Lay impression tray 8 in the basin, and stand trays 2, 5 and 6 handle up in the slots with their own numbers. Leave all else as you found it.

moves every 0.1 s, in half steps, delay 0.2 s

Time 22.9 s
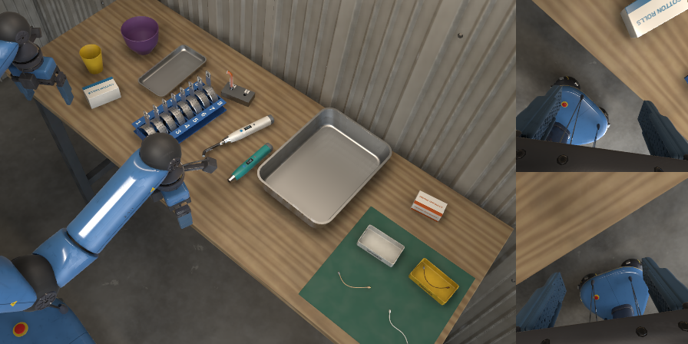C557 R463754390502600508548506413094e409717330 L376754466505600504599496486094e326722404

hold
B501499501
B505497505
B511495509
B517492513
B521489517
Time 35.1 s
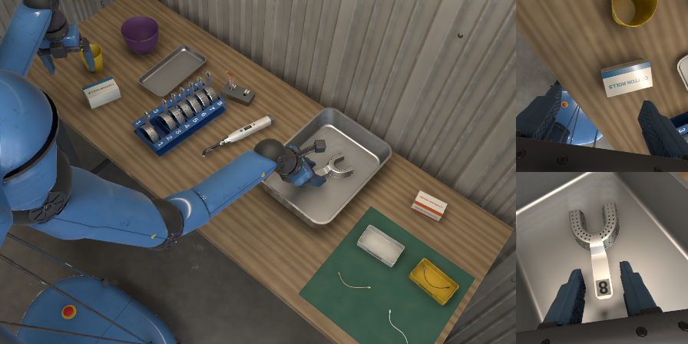C557 R549782432558577528544500410044e460718361 L384754492504600505599496513094e353722419

R491418500
R486404502
R467402513500496500500
R447414527500494500500
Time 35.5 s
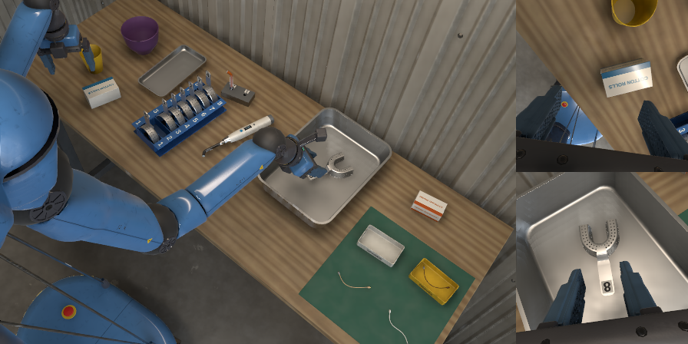C557 R547768432558577528544500410044e457720359 L385754492504600505599496513094e353722419

R428436540500494500500
R416454551500492500500
R409472556500490500500
R407484557500490500500
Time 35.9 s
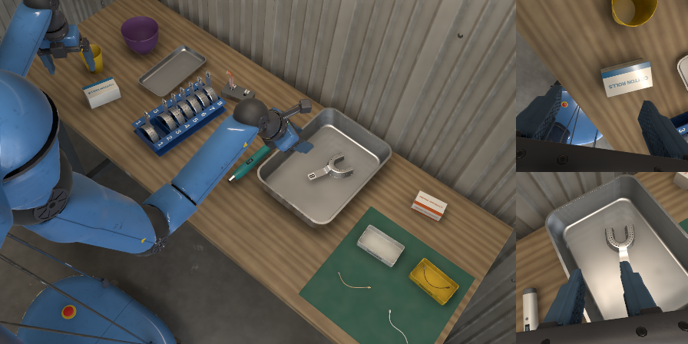C557 R534752439556576531548500412044e453721358 L385754492504600505599496513094e353722419

R406494558500490500500
R406500558500490500500
R406502558500488500500
R406502559500488500500
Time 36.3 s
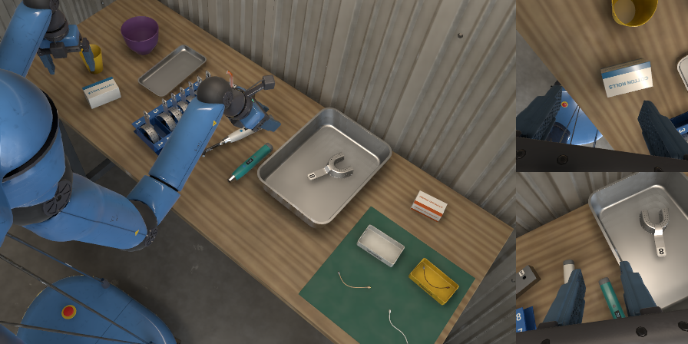C557 R513748451554576535555500416044e447721361 L384754492504600505599496513094e353722419

R406502558501490502500
R406502558501490502500
R406502558500490500500
R406502558500488500500
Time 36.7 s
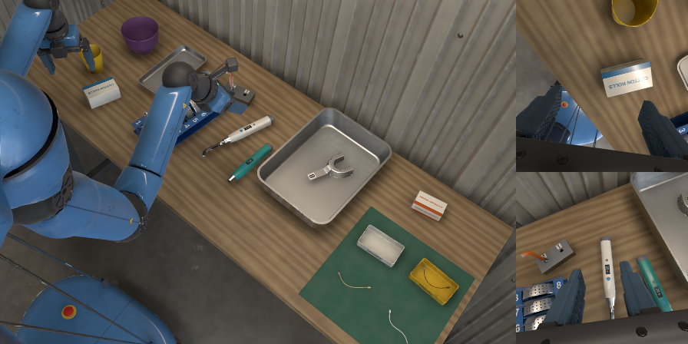C557 R492749464551576540561500421044e442721365 L385754492504600505599496513094e353722419

R406502558500488500500
R411502555500490500500
R428500545501492502500
R448500531501494502500
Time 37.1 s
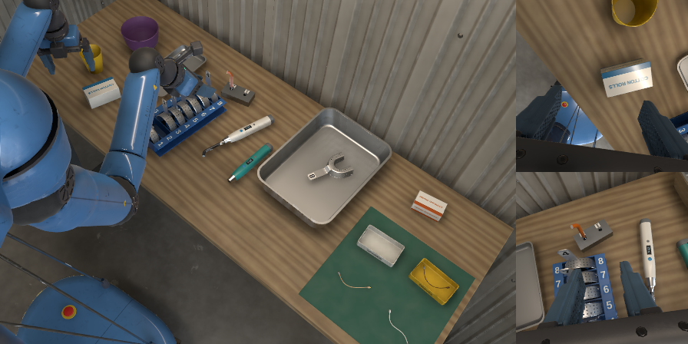C557 R471750477548576543567499426044e437718372 L384754492504600505599496513094e353722419

R474500515
hold
hold
hold
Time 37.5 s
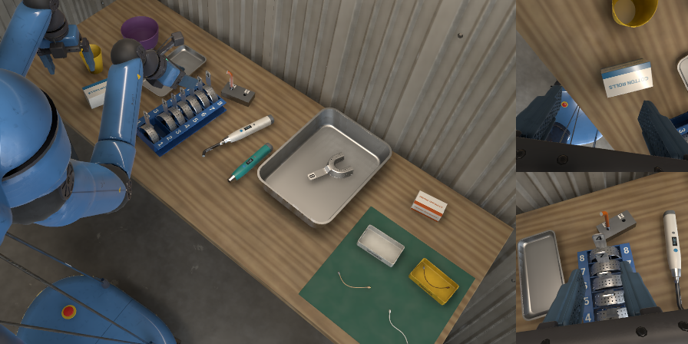C557 R462750483547576545570500429044e433715377 L384754492504600505599496513094e353722419

R500500500
R504508505
R513524514
R517536517
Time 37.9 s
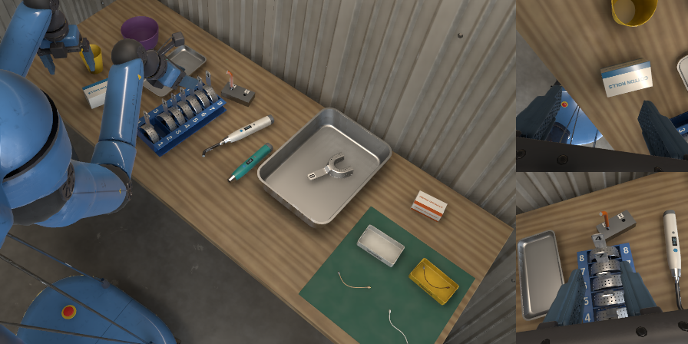C557 R462750483546576545570500429044e433716377 L385754492504600505599496513094e353722419

R512540512
R507530506
R503512501
R500500500502498499500
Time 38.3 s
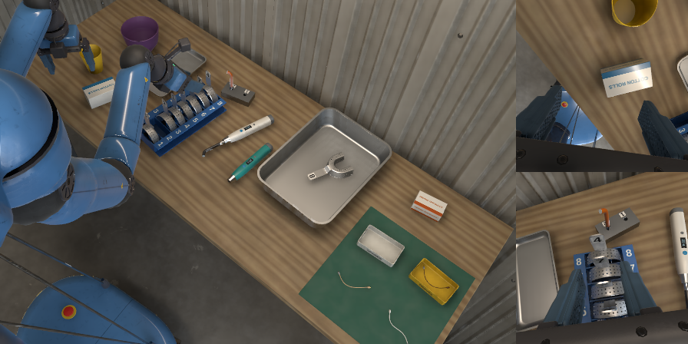C557 R465758486546576545570500428044e434714380 L385754492504600505599496513094e353722419

hold
R499500498500500500460
R500500500500500500460
R500500500500500500460
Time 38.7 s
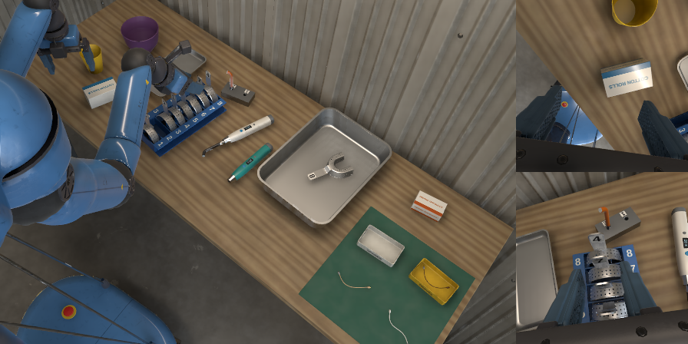C557 R465759486546576546570500429044e435714379 L384754492504600505599496513094e353722419

R500500500500500500466
hold
hold
hold
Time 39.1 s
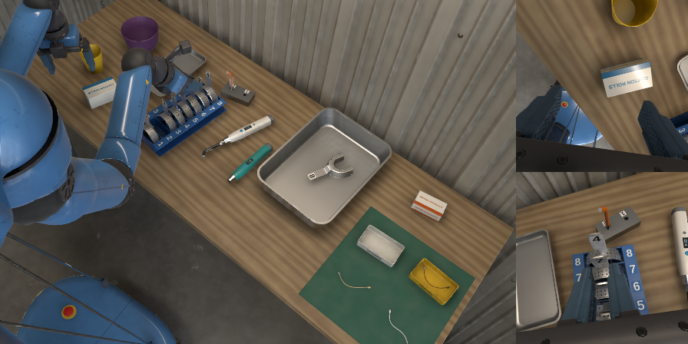C557 R466759486546576546570500429019e434714379 L384754492504600505599496513094e353722419

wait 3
R500478500
R500452500
R500428500
R500412500
R500404500
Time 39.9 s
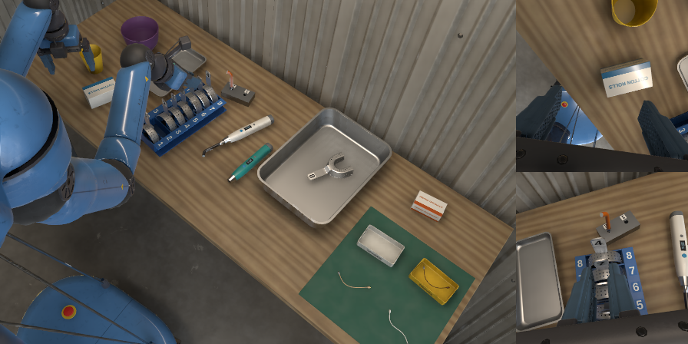C557 R465754486546576546571500429019e434714379 L385754492504600505599496513094e353722419

R496406497
R488412488
R475424474
R455454455
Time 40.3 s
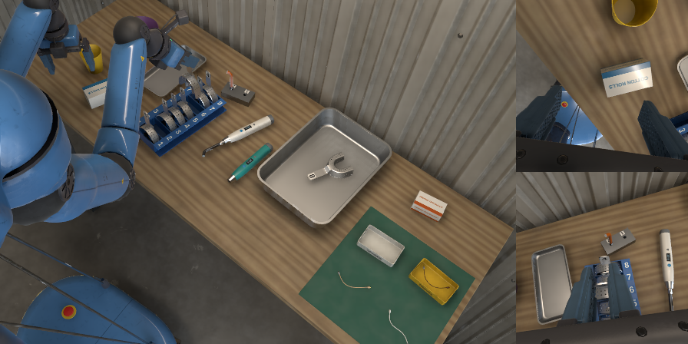C557 R465734486546576546571500429019e435712383 L384754492504600505599496513094e353722419

R438484439
R433504432
R436512435
R449514449
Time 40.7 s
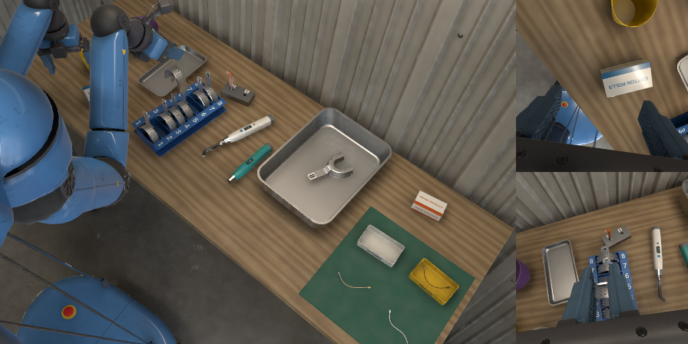C557 R456723477546576546571500429019e431715379 L385754492504600505599496513094e353722419

R466510465
R483506483
R496504495
hold
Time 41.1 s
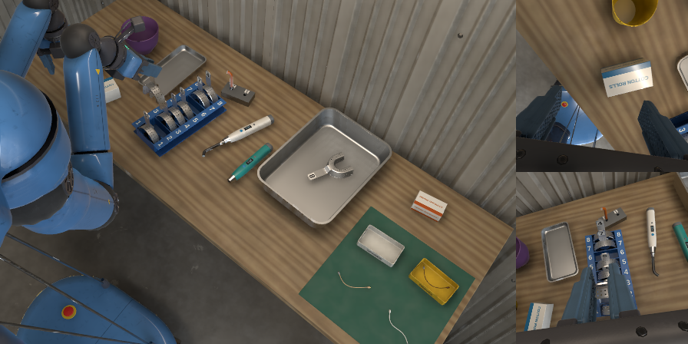C557 R445725466546576546571500429019e427719369 L384754492504600505599496513094e353722419

hold
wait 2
R497498499
hold
hold
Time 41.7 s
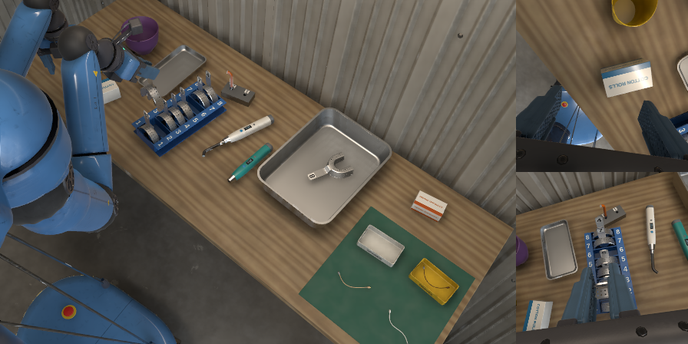C557 R444725465546576546570500429019e427719369 L384754492504600505599496513094e353722419

hold
R500526500
R500556500
R502582499
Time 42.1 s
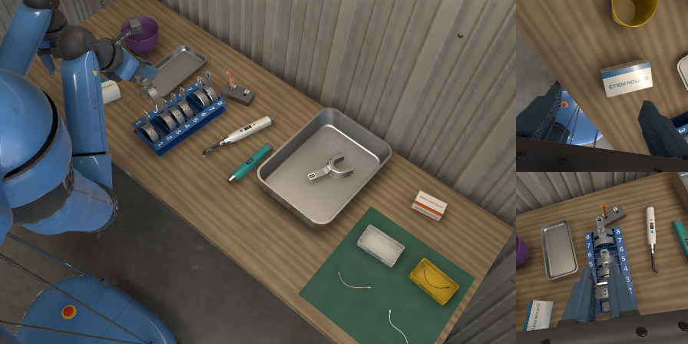C557 R444726465546576546570500429019e427719369 L384754492504600505599496513094e353722419

R502594499
R499582498
R499564498
R500548500
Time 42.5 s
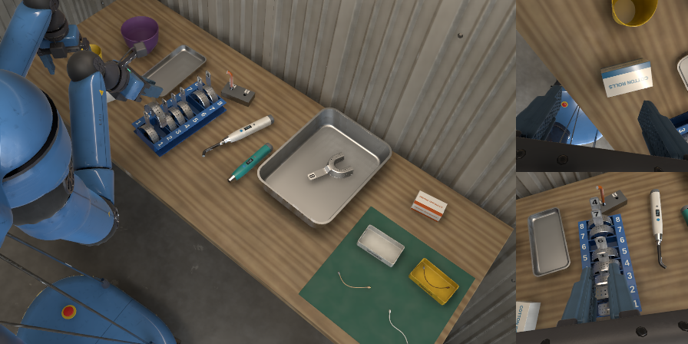C557 R444744465547576546570500429019e428722363 L384754492504600505599496513094e353722419

R500542500
R499538498
R499532498500500500525
R500518500
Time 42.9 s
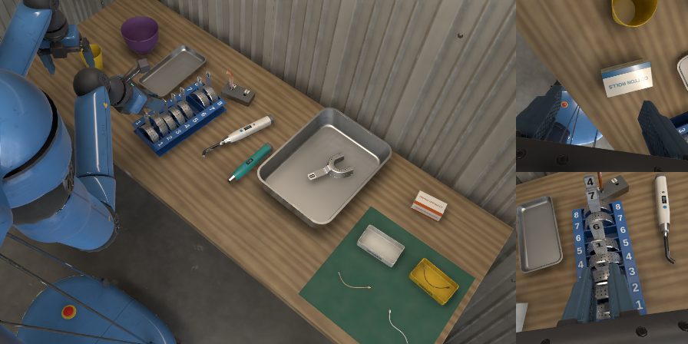C557 R444755465546576546570500429019e428723360 L384754492504600505599496513094e353722419

hold
hold
hold
hold
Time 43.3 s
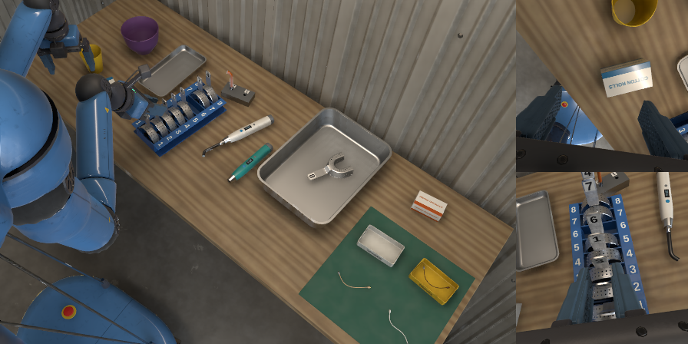C557 R444759465546576546570500429033e428723360 L384754492504600505599496513094e353722419

hold
hold
R517500517
R537500536
R553498552502500499500
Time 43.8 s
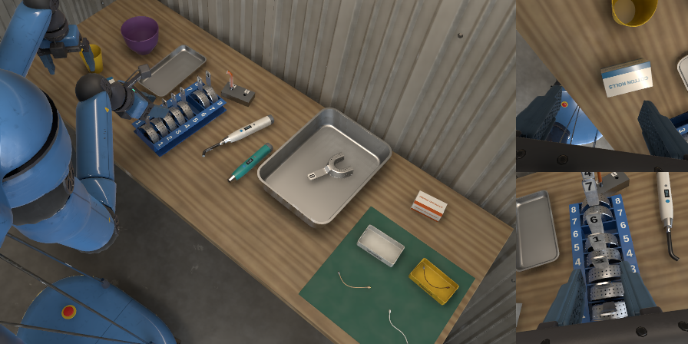C557 R445759466546576546570500429044e428723360 L384754492504600505599496513094e353722419

R562498561
R554498554501500497500
R538498538
R519498517502500499500
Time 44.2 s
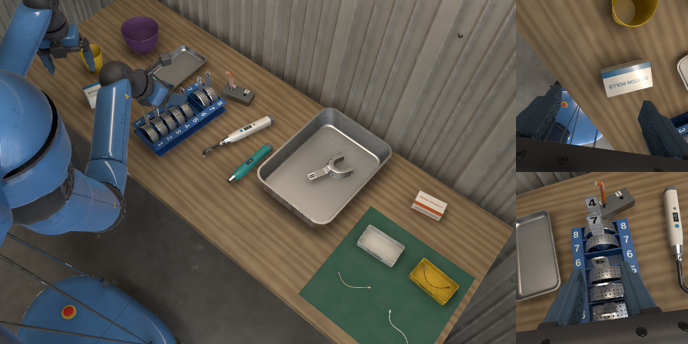C557 R456759478547575546570500429044e431719369 L384754492504600505599496513094e353722419

hold
hold
R499498498500500500460
R500500500500500500460
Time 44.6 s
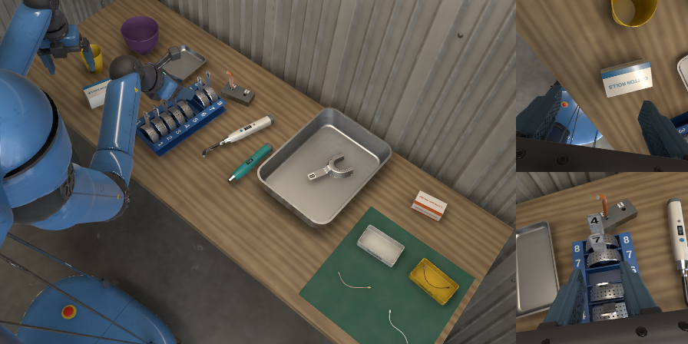C557 R460759481548575547570500429044e432717374 L384754492504600505599496513094e353722419

R500500500500500500460
R500500500
hold
R500500500500500500469
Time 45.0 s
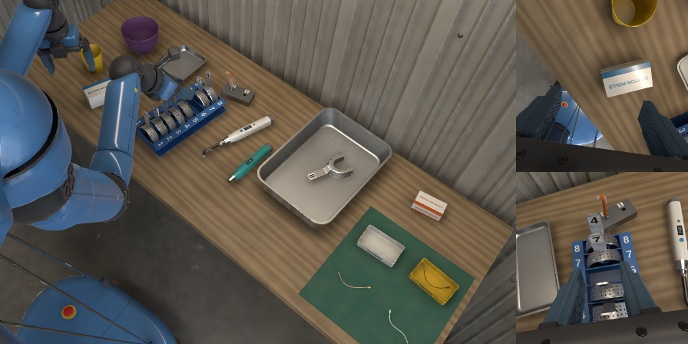C557 R460758481548575547570500429038e432717374 L385754492504600505599496513094e353722419

hold
hold
hold
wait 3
R499478498
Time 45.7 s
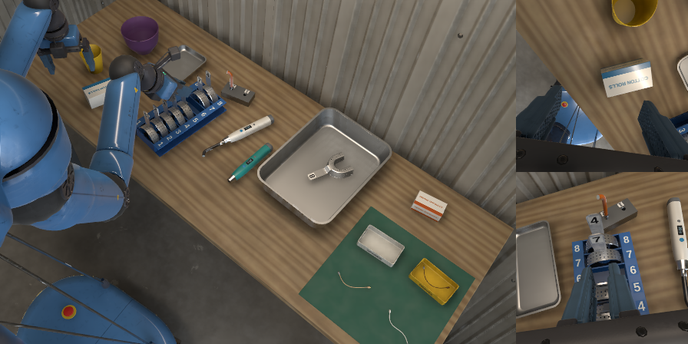C557 R460759481547575547570500429019e432717374 L384754492504600505599496513094e353722419

R499454498
R498432501
R500416500
R500406500
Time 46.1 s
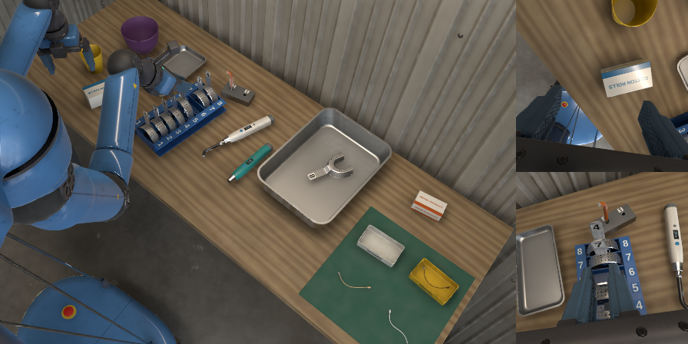C557 R460752481547575547570500429019e432717374 L385754492504600505599496513094e353722419

R503408501
R509416509
R517428517
R524458522
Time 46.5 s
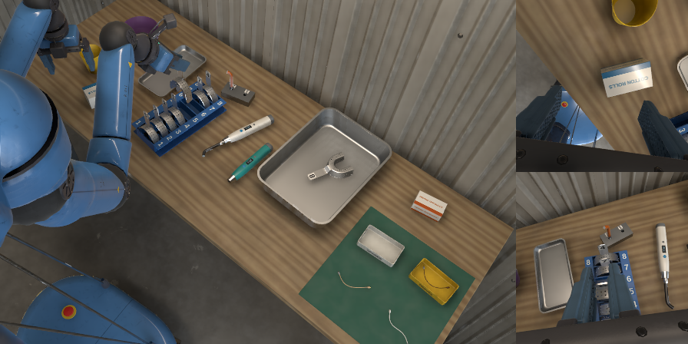C557 R460732481547575547570500429019e432715378 L384754492504600505599496513094e353722419

R525490526
R517504517
hold
R499498498
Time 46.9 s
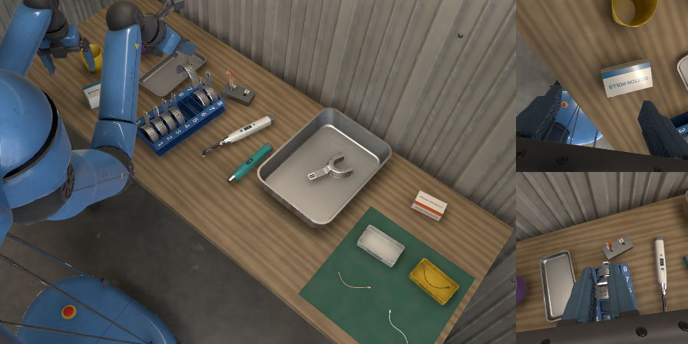C557 R465725486548575546570500429019e434711384 L384754492504600505599496513094e353722419

hold
hold
hold
R500528500
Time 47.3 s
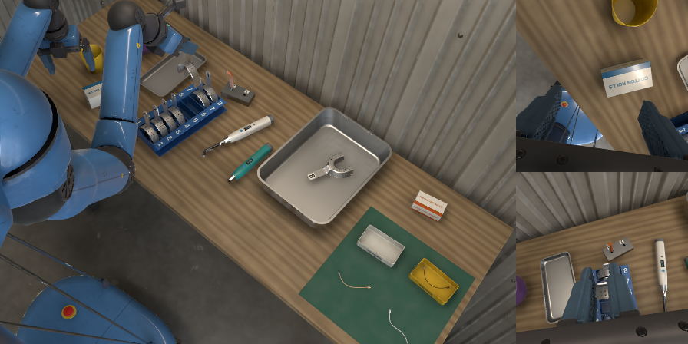C557 R465725486548575547570500429019e434711385 L384754492504600505599496513094e353722419

R500558500
R500582500
R500592500
R499584498
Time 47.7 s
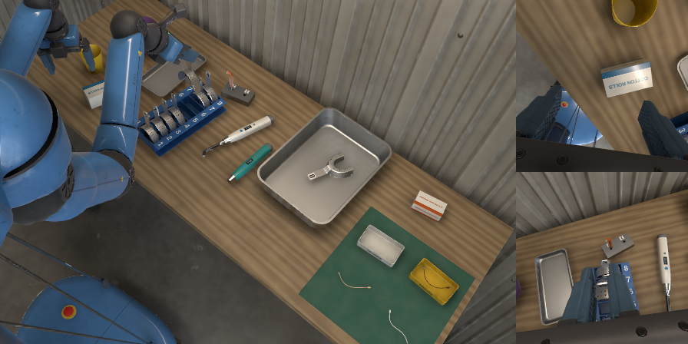C557 R465734486548575547570500429019e434712383 L384754492504600505599496513094e353722419

R499562498
R499548498
R500542500
R500536500
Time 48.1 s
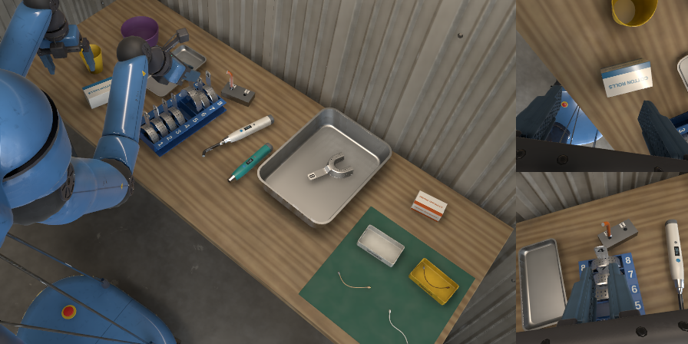C557 R465751486548575547570500429019e434714380 L385754492504600505599496513094e353722419

R499532498500500500525
R499518498
R500506500
hold
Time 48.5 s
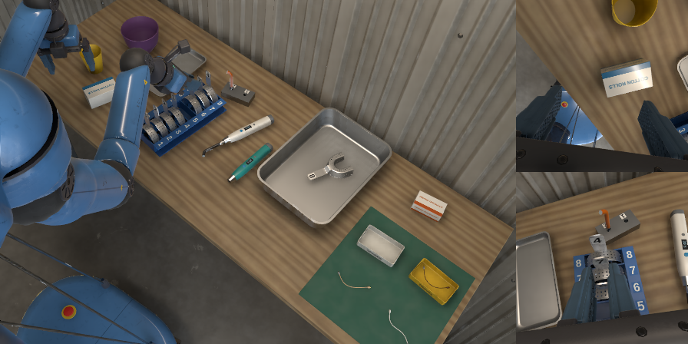C557 R465759486548575546570500429021e434714379 L384754492504600505599496513094e353722419

R500498500
hold
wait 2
R480500481
R458500458
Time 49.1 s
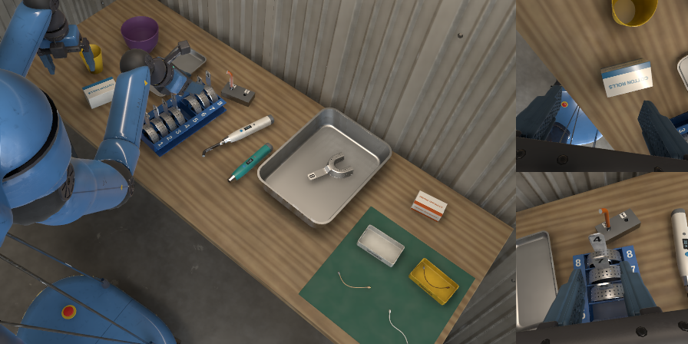C557 R465759486548575547570500429044e434714379 L384754492504600505599496513094e353722419

R440500438499500503500
R427500428
R421502422496500502500
R425502425
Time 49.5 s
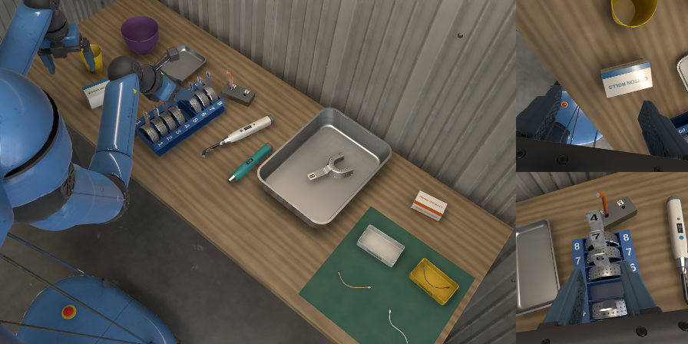C557 R457759478547575547570500429044e431719371 L385754492504600505599496513094e353722419

R441500439
R457500456498500501500
R478502477
hold
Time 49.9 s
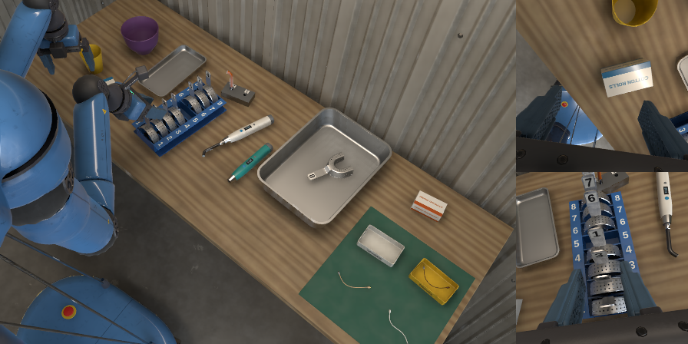C557 R441758463546576546570500429044e428723358 L384754492504600505599496513094e353722419

R500500500
R500500500500500500460
R498500501500500500460
R500500500500500500460
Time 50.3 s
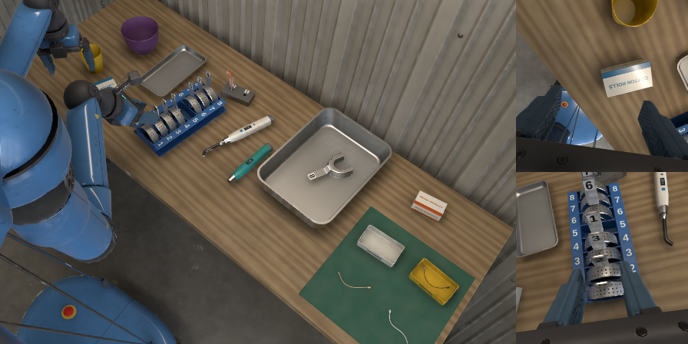C557 R439759460546576545570500429044e428724356 L384754492504600505599496513094e353722419

hold
R500500500500500500460
hold
hold
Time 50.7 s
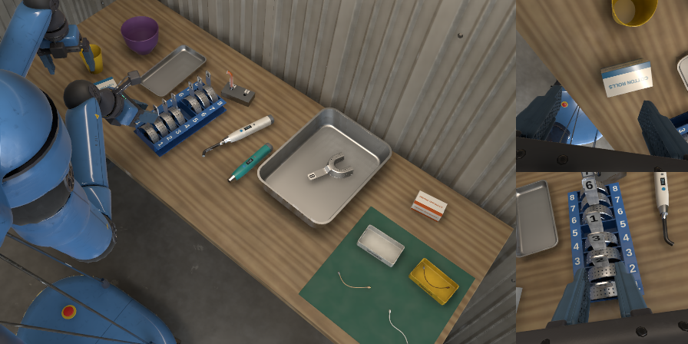C557 R439759460546576545570500429025e428724356 L384754492504600505599496513094e353722419

hold
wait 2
R499478498
R499452498
R500428500
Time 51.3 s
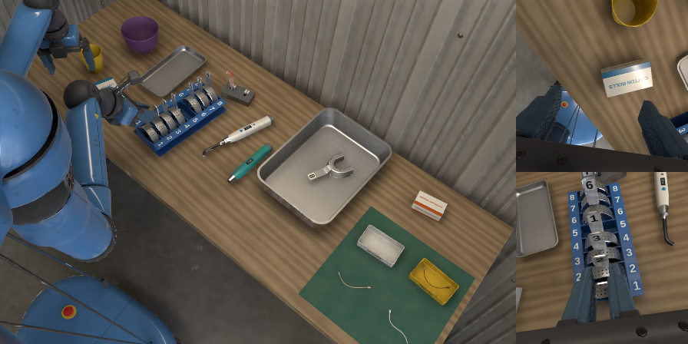C557 R439758460546576545570499429019e428724356 L384754492504600505599496513094e353722419

R500412500
R500406500
R502406504
R513412514
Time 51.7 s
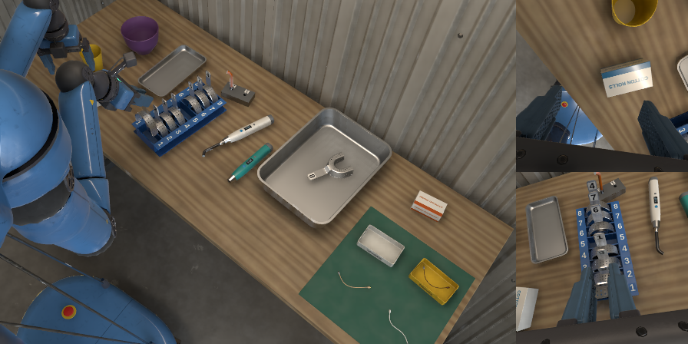C557 R439742460546576545571500429019e427723358 L384754492504600505599496513094e353722419

R527424525
R545454545
R562484561
R568502565
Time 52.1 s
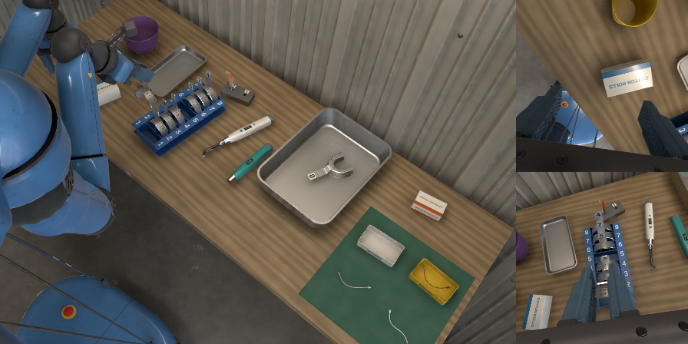C557 R443724464546577545570500429019e426720368 L384754492504600505599496513094e353722419

R563510563
R550510550
R533508533
R516504515
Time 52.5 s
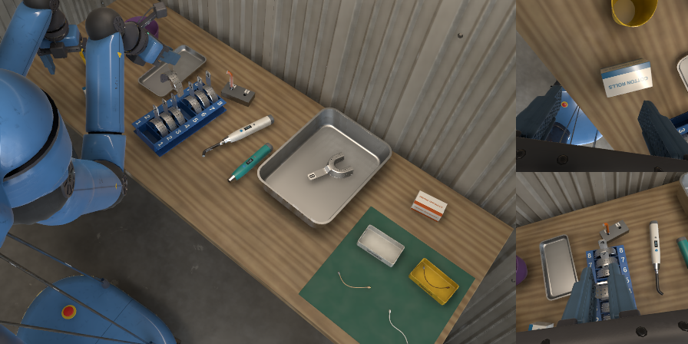C557 R457725478546577545570499429019e431715379 L385754492504600505599496513094e353722419

R504500503
hold
hold
R500526500
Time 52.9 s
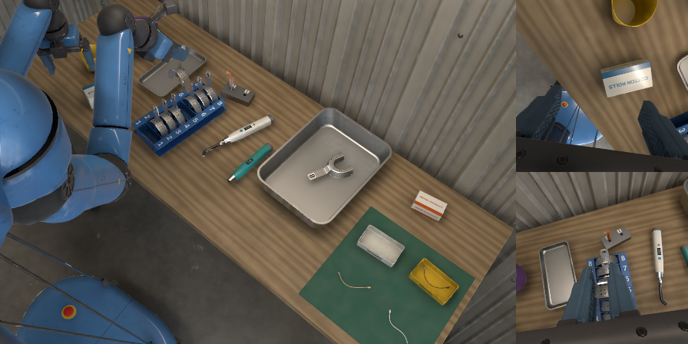C557 R460725481546576545570500429019e433713381 L384754492504600505599496513094e353722419

R500556500
R499582498
R499596498
R499582498
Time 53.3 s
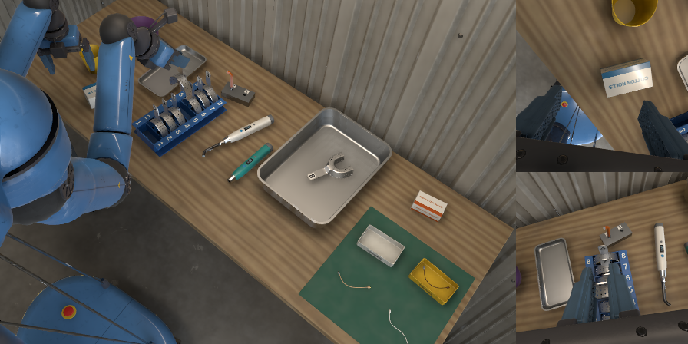C557 R460734481546577545570500429019e433714380 L384754492504600505599496513094e353722419

R499562498
R500548500
R499542498
R499538498
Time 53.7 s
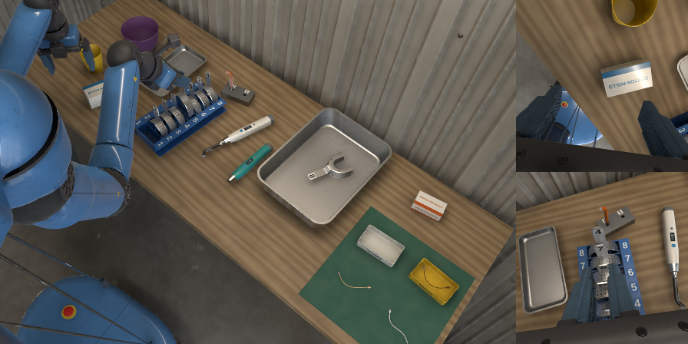C557 R460751481546576545570500429019e432716375 L384754492504600505599496513094e353722419

R500532500501500502525
R500518500
R499506498
hold
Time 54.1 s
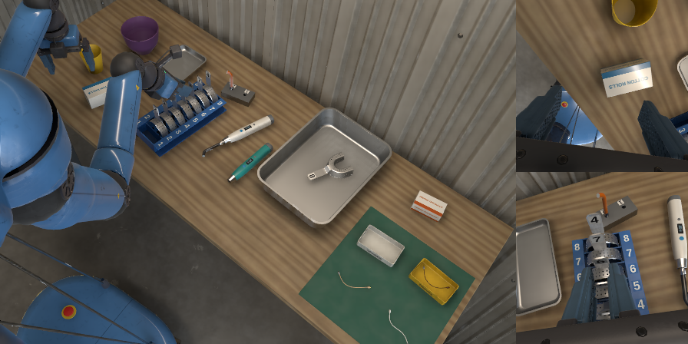C557 R460759481546577545570500429019e433717375 L384754492504600505599496513094e353722419

hold
hold
hold
hold
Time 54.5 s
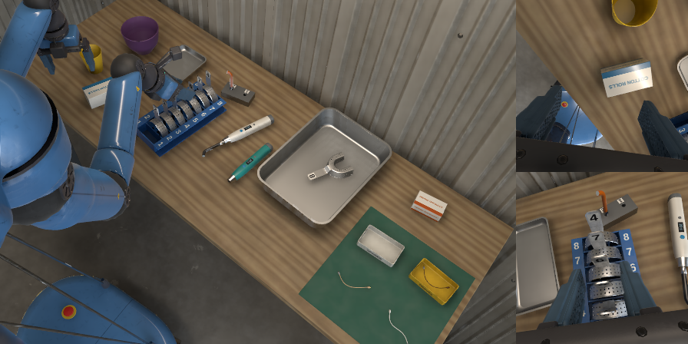C557 R460759481546577545570500429044e433717374 L384754492504600505599496513094e353722419

R488478488
R475456474
R462438461
R454428453
R462436461
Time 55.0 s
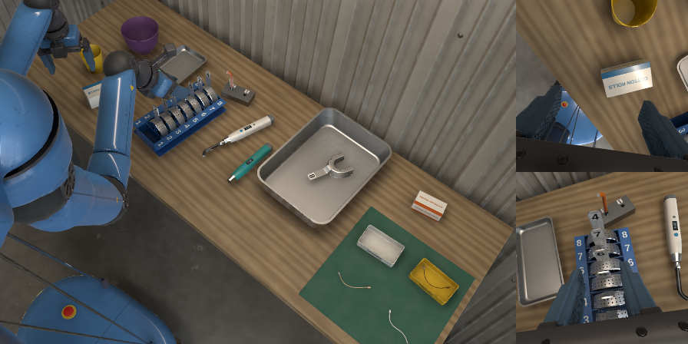C557 R456753477545577545570500429044e432718372 L385754492504600505599496513094e353722419

R474456473
R487478486
R496494495
hold
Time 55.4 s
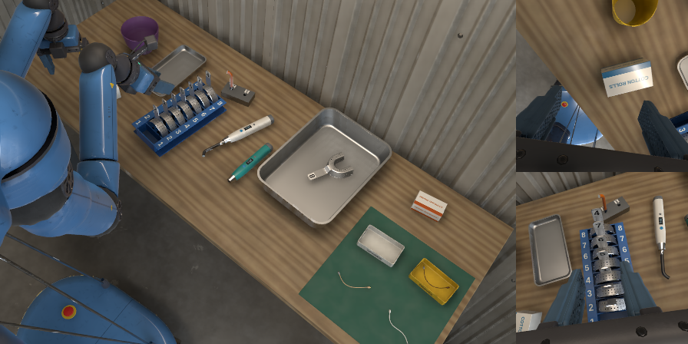C557 R448740470545577546570501429044e429720367 L384754492504600505599496513094e353722419

hold
hold
hold
hold
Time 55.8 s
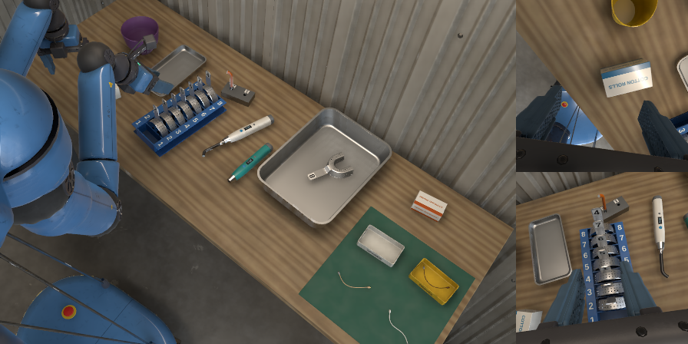C557 R448740469545577545570500429044e429720367 L385754492504600505599496513094e353722419

hold
hold
hold
hold
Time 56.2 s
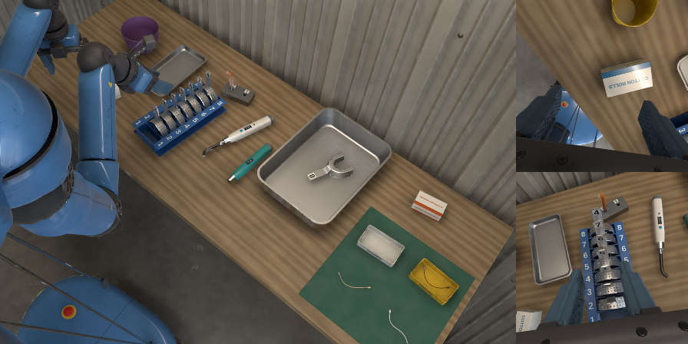C557 R448740469546577545570500429044e429720367 L384754492504600505599496513094e353722419

hold
hold
hold
hold
